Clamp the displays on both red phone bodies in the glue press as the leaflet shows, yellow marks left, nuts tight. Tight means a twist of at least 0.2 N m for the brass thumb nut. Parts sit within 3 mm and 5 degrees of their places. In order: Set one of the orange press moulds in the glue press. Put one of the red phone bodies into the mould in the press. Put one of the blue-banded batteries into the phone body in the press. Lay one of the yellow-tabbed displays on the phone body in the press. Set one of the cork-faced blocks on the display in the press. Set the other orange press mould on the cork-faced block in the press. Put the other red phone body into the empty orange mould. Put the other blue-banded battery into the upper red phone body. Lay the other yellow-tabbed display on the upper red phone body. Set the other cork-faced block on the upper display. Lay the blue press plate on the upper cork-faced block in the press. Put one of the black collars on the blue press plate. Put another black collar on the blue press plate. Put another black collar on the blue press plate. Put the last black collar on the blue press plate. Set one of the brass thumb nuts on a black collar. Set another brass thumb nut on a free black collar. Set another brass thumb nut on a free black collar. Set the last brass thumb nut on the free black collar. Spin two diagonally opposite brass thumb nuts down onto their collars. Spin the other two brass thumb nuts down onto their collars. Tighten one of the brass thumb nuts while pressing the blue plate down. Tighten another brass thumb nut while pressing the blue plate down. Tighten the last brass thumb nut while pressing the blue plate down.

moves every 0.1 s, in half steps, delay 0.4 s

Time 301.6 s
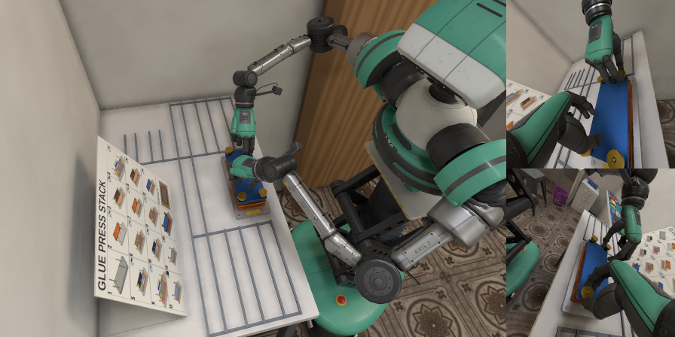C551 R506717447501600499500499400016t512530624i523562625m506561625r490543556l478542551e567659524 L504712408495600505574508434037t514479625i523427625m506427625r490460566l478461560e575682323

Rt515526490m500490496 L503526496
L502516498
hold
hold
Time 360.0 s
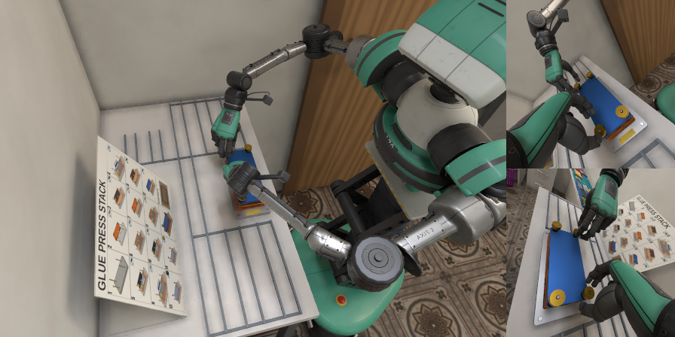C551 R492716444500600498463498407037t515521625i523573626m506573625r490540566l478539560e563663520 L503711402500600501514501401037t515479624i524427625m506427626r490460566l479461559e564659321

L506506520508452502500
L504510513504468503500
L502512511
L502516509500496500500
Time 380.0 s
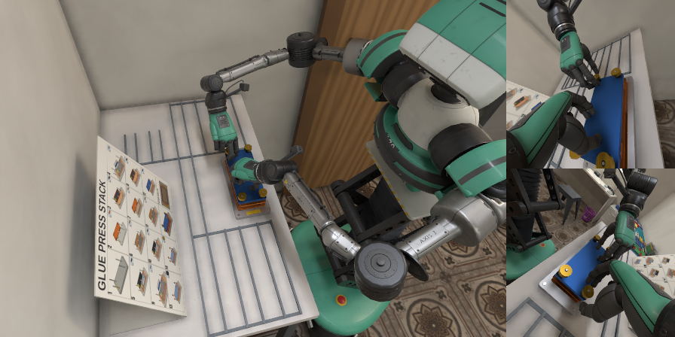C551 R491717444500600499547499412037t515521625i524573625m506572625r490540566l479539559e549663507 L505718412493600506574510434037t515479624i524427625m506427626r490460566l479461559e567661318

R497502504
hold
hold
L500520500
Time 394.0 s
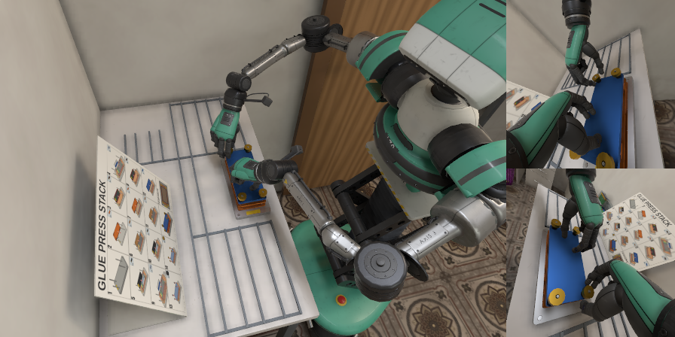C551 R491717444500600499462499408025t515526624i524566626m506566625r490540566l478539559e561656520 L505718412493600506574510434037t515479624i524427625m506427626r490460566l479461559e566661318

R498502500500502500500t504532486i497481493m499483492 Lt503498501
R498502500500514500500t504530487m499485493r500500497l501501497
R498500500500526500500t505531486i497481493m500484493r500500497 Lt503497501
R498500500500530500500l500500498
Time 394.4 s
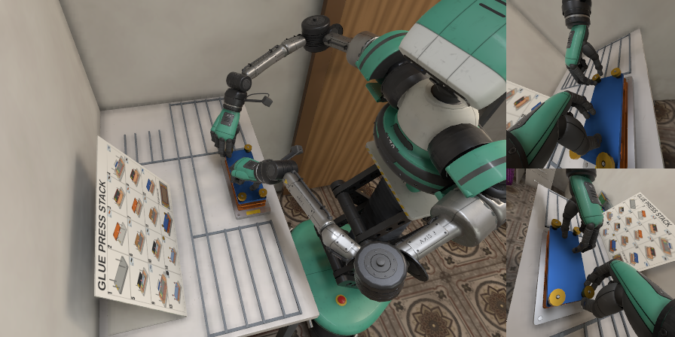C551 R491717444500600499462499408019t515530625i524564626m506564625r490540566l478539559e561656520 L505718412493600506574510434037t515479624i524427625m506427626r490460566l479461559e566661318

R498500500500528500500t506530487i497482493m500485493r500500497l500500498
Rt507529488i497484494l500500498 L500520500
R498500500500506500500t508526490i497486495m498486494r500500497l500501498
Rt509525491i498487496m498487495l500501498 Lt502498500
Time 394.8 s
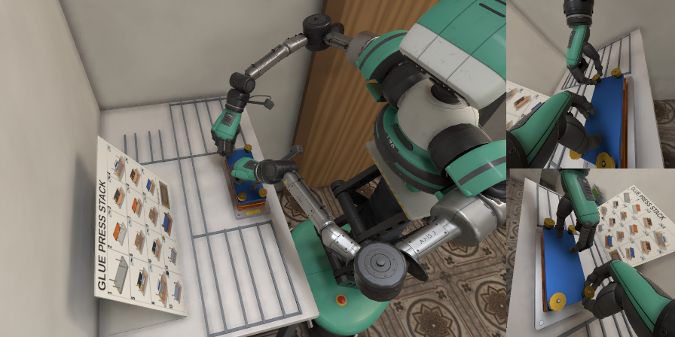C551 R492717444500600499451499413016t513531624i524562625m506562625r490540562l479540556e562656521 L505718412493600506574510434037t515479625i524427625m506427626r490460566l479461559e566661318

Rt509523492i498488496m499488495r500501498l500501498
R496500501500502500500t510522492i498489496m500489495l500501498
R496502501500512498500t510520493
R498502500500518498500t509519494i498490497m499490496r499501499 Lt502498500
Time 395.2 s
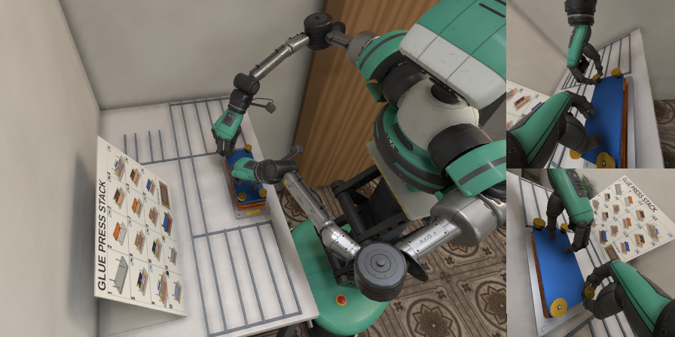C551 R492717444500600499442499418016t511531624i524561625m506562625r490540559l479540553e563655522 L505718412493600506574509434037t515479625i524427625m506427626r490460566l479461559e566661318

R498500500t510520494
R498500502500506500500t510523492i497490496m499489495r499501499
Lt502498500
Rt502521492m500488495r500501499
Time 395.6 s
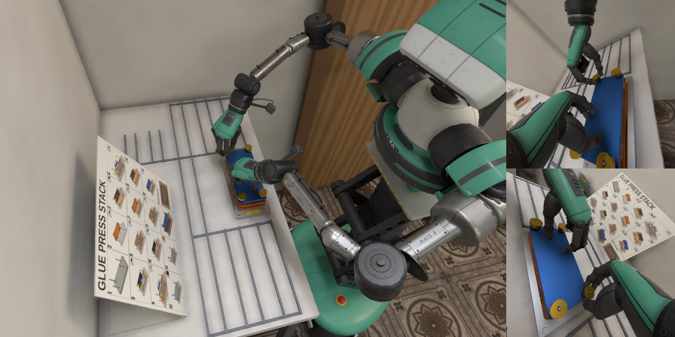C551 R491717444500600499438500421017t512530624i524561625m507562625r491541557l478542551e563655522 L505718412493600506574510434037t515479625i524427625m506427626r490460566l479461559e566661318

R495500503500502500500t501525490i498488496m499486494
R495502503502520500500t501527489i498486495m499485493
R495502503502540500500t501528489m499484493 Lt502499500
R493500503500552500500t502527489i498487495
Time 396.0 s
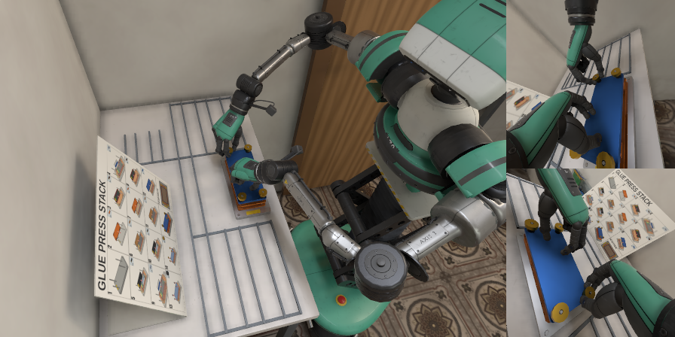C551 R492717443500600499435500424015t519531624i523560625m506563625r490542556l478542551e564655522 L505718412493600506574510434037t515479624i524427625m506427626r490460566l479461559e566661318

R493502505500556500500t503526489i498489496m500484493
R493502505500558500500t505525491i498492497m499486494
R491500506500556500500t507523492i499494498m499486494e486506489
R490500508500544500500t509522492i499495498m498486494
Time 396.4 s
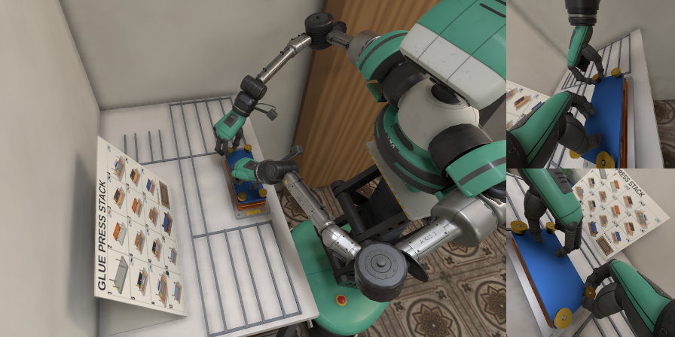C551 R492717443500600500423500437015t516531624i523559625m506564625r490543556l478542551e564655523 L505718412493600507574510434036t515479624i524427625m506427626r490460566l479461559e566661318

R498502500500488500500t511521493m499485494
Lt502500501
hold
hold
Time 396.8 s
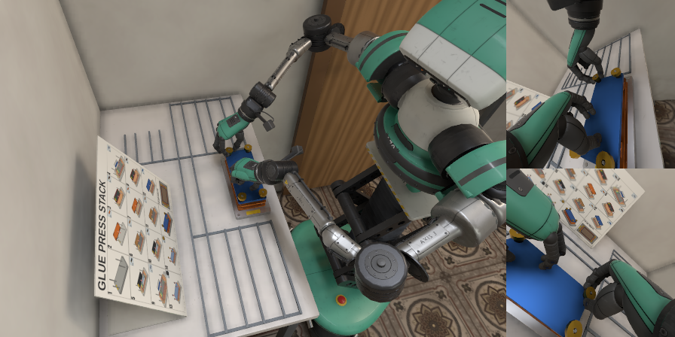C551 R492717443500600499405500470016t511531624i524558625m507564626r490543556l478542551e563657521 L505718412493600507574510434037t515479624i524427625m506427626r490460566l479461559e567661318

hold
R496502501500508500500 Lt502498500
R496500501500514500500
R494500501t510522493i498493498
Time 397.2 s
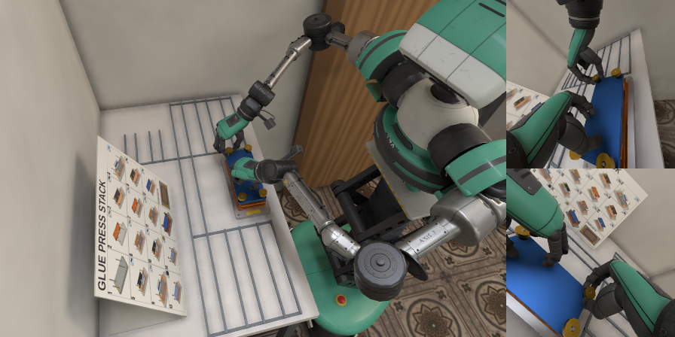C551 R492717443500600499408500461016t513531624i524559625m506564626r490543556l478542551e563656522 L505718412493600506574510434038t515480624i524427625m506427626r490460566l479461559e566661318

hold
hold
R495502503t503521493i498493498m500484494 Lt502499501
Rt498514495i498495499m500487495
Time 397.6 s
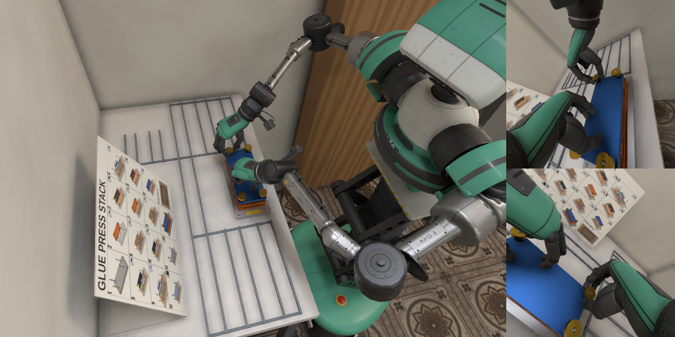C551 R492717443500600499406500466016t513530624i524559625m506564626r490543556l478542551e563656522 L505718412493600506574510434037t515479624i524427625m506427626r490460566l479461559e566661318

R497502505t499506498i499498499m500495498
R496502507t499500500i500501500m499500500
R498502508500496498500t500499500m500501500
R496502507502490498500t500498500i500502500m500502500
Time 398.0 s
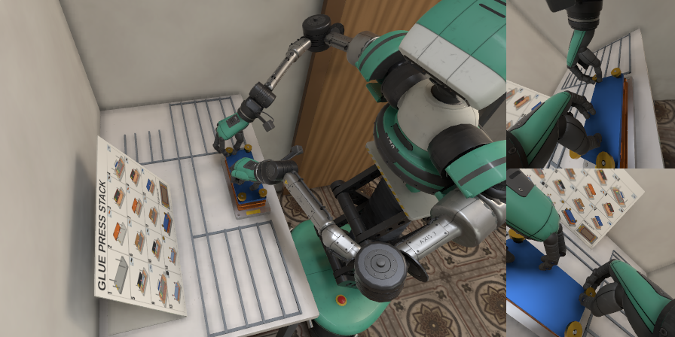C551 R492717443500600499406500466011t523534624i524557625m506563626r490543556l478542551e562656521 L505718412493600507574510434037t515479624i524427625m506427626r490460566l479461559e566661318

R496504507502464498500t499498500i500502499m500502499
R497504505500436498500t499495500i500504499m500504499r500500501
R497502505500420500500t496490500i500513500m500510499r500497503l500500503
R495502503500416500500t494490500i500514500m500507500r500498506l500499504
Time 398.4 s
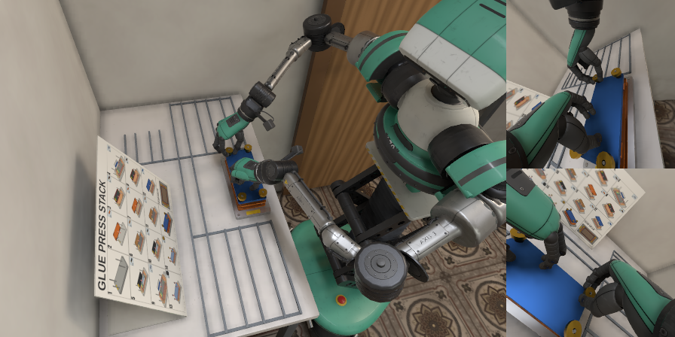C551 R492717443500600499407500464015t523532624i524559625m506565626r490543556l478542551e563656522 L505718412493600507574510434037t515479625i524427625m506427626r490460566l479461559e566661318

R496500501498416500500t494494500i499510500m500504500r500499504l501497504 Lt502499500
R496498499496436501500i499502500r500500503l501498505
R496500499498470502500m500499500r500500502l500500503
R498502500500492500500r500500502l500500503
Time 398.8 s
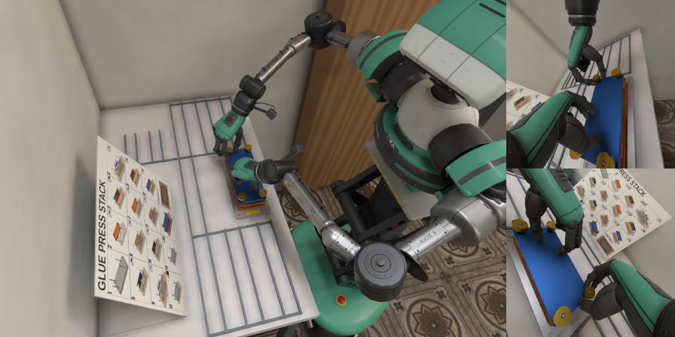C551 R492718444501600501432501427030t521525624i524568625m506572625r490541558l478542553e564654522 L505718412493600506574510434037t515479625i524427625m506427626r490460566l479461559e566661318

Rt499500500r500500502
Rr500500502
Rt499504500i500496500m500495500r500500503l501500501
R498502500t500510500i500491500m500490500
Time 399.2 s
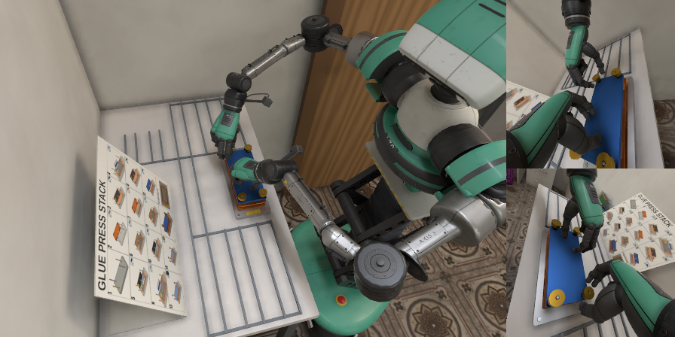C551 R491717444500600499463500407037t516521624i523574625m506573625r490540562l478540558e561656520 L505718412493600506574510434037t515479624i524427625m506427626r490460566l479461559e566661318

R500502500t500511500i500490500m501488500
Rt500509500i500490500m501495500
R498502500t500498500i500496500m500496500
Rt500501499i500501500m500498499 L500520500
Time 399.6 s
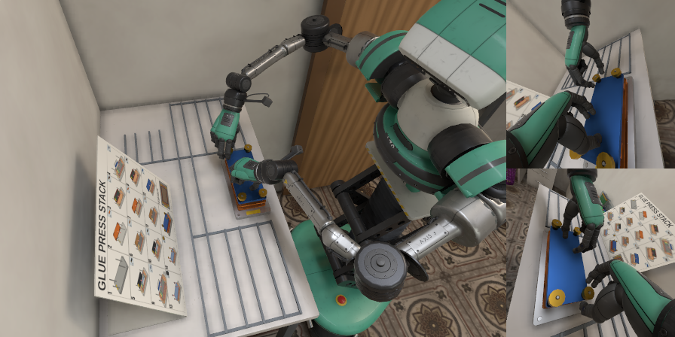C551 R491717444500600499463500407033t515523624i523571625m506570625r490540565l479539559e561656520 L505718412493600506574510434037t515479624i524427625m506427626r490460566l479461559e566661318

Rt502514496i499496498m499492497r500500499l500500499
R498502500500506500500t503529490i498489496m499487494r500500497l500500497
R498502500500518500500t504531488i498487495m499486493
R498502500498528500500t504528489i499489496m500487494r500500497
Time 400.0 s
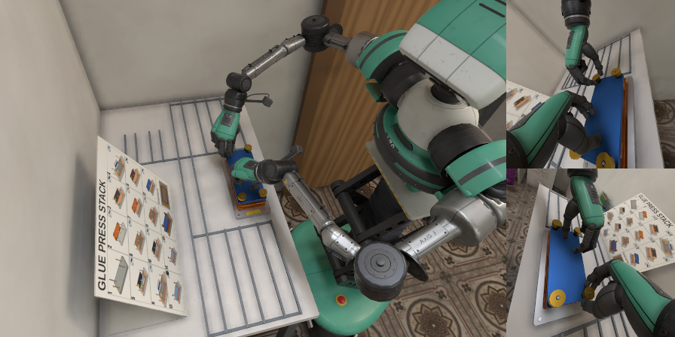C551 R492717443500600499463500407021t514527625i524563625m506563626r490540566l479539560e561656520 L505718412493600506574510434037t515479624i524427625m506427626r490460566l479461559e566661318

R498500500498530500500t506531487i498487495m500485493r500500497l501501498
R498500498500524500500t507534485i498486495m499483492l501501498
R498500498500514500500t508535484i497485494m498482491r500500497l501501498
Rt510534485i498486495r500500497l500500498
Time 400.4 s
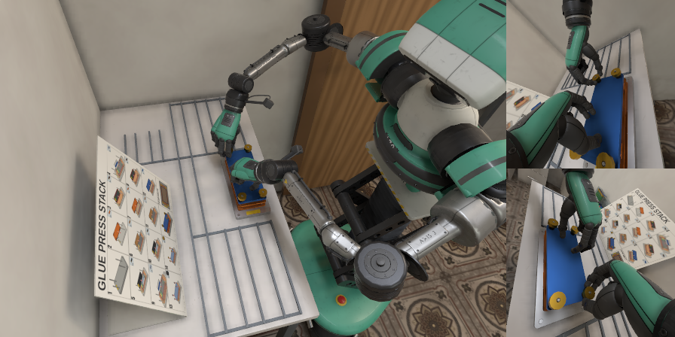C551 R492717444500600500455500411017t513530624i523562624m506562625r490540563l479539557e561656521 L505718412493600506574510434037t515479624i524427625m506427626r490460566l479461559e566661318

R496500499t511532486i498487495m500483492l500500498
Rt511530488i498488496m501484493r500501497l500500498
R496500497500508498500t511528489m501485493l500501498
R496502497500522498500i497489496
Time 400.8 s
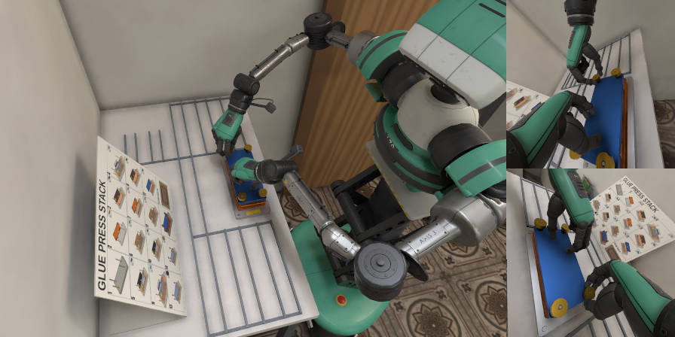C551 R492717444500600499443499418016t510531623i523561624m505562625r490540561l479540555e563655522 L505718412493600506574510434037t515479624i524427625m506427626r490460566l479461559e566661318

R496502497500526500500t510527490m500486494r499501499l500501499
R496500499500516500500t510526490i498491497l500501499
R496500501t505525490r500501499
Rt503525490r500502499
